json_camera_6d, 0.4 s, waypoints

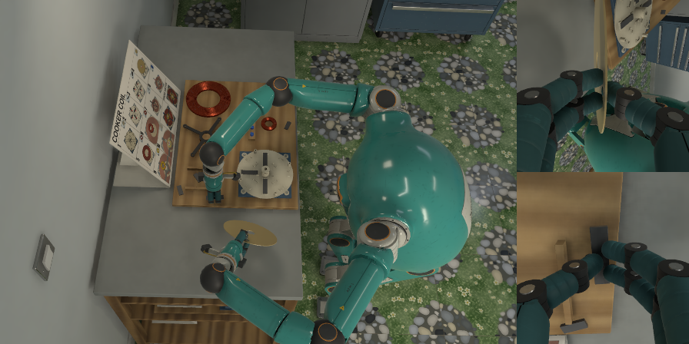R -143 77 1690, -3 55 84, 7 84 -55, 0, tips 0 -8 144, 12 7 146, -12 7 146. L -42 197 1482, 28 -27 92, 28 -89 -35, 0, tips 0 8 145, 12 -6 146, -12 -6 146. Base. Camera 1552, 4 -51 -86
{"right": {"position": [-0.143, 0.077, 1.690], "rotation": [0.997, -0.039, 0.067, 0.069, 0.835, -0.545], "gripper": 0.000, "thumb": [0.000, -0.008, 0.144], "index": [0.012, 0.007, 0.146], "middle": [-0.012, 0.007, 0.146]}, "left": {"position": [-0.042, 0.197, 1.482], "rotation": [-0.918, -0.359, 0.171, 0.284, -0.893, -0.350], "gripper": 0.000, "thumb": [0.000, 0.008, 0.145], "index": [0.012, -0.006, 0.146], "middle": [-0.012, -0.006, 0.146]}, "base": [0.000, 0.000, 0.000]}

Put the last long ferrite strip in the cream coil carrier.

{"right": {"position": [-0.057, 0.026, 1.683], "rotation": [0.999, -0.015, 0.043, 0.036, 0.844, -0.535], "gripper": 0.000, "thumb": [0.000, -0.002, 0.141], "index": [0.012, 0.002, 0.144], "middle": [-0.012, 0.003, 0.144]}, "left": {"position": [-0.042, 0.196, 1.482], "rotation": [-0.918, -0.358, 0.171, 0.283, -0.893, -0.350], "gripper": 0.000, "thumb": [0.000, -0.006, 0.138], "index": [0.012, 0.000, 0.144], "middle": [-0.012, 0.003, 0.143]}, "base": [0.000, 0.000, 0.000]}
